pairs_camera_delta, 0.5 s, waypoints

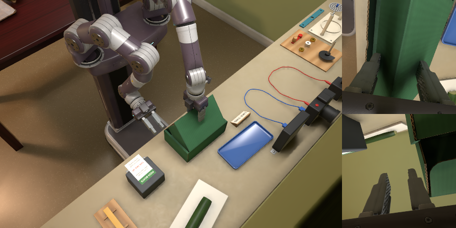R -56 62 1168, 62 75 -24, 78 -55 30, 30. L 104 -2 1174, 7 60 80, 65 58 -49, 58. Base. Camera 1985, -1 -56 -83

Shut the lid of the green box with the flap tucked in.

R: position x=+0 y=+0 z=-1 rotation rx=-0.1 ry=+0.1 rz=+0.0 | L: position x=-5 y=+5 z=+24 rotation rx=-11.3 ry=+8.6 rz=-6.1 grip=-1
